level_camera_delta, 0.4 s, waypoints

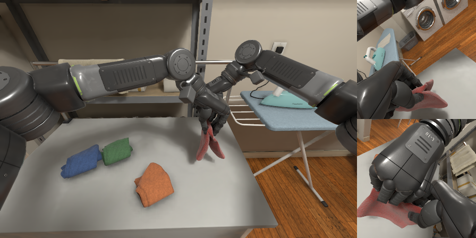R 101 290 418, -2 100 0, -100 -2 -2, 6, tips 17 28 125, 25 49 125, 4 50 126, -12 47 122, -28 88 110. L 105 287 327, 2 100 0, -100 2 -2, 7, tips 13 -29 125, 21 -52 126, 3 -50 127, -12 -49 123, -28 -50 109. Base. Head 0 27. Camera 1279, 0 59 80, 100 0 0

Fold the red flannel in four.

R536500475501503494494t501524492i495488495m500493496r500500500l500501499 L536501473500503496493t504472491i498514494m502509495r501505498l500500500 B500500500 E500500
